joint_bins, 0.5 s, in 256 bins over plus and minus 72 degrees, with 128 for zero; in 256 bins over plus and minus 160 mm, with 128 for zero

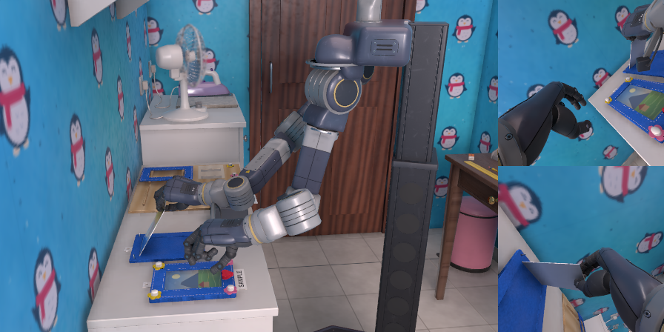R joints -61 59 -49 15 -43 -73 75, 512 264 126, 69 -37 -62, 72 42 55, 0, tips 15 41 124, 24 54 125, 7 53 125, -10 43 56, -22 42 51. L joints 43 15 55 100 52 -103 -76, 279 520 143, 42 4 -91, -90 -8 -42, 30, tips 15 -24 124, 24 -69 125, 6 -70 126, -10 -40 67, -21 -39 60. Torso joints 620. Base. Camera -74 1279 640, 30 -90 -33, -95 -32 0

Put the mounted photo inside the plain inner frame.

135 122 132 146 132 124 126 10 128 122 129 129 133 129 129 133 129 128 128 128 128 128 128 128 128 128 128 128 128 128 81 128 128 128 128 128 128 128 128 128 128 128 128 128 128 128 128 128 128 128
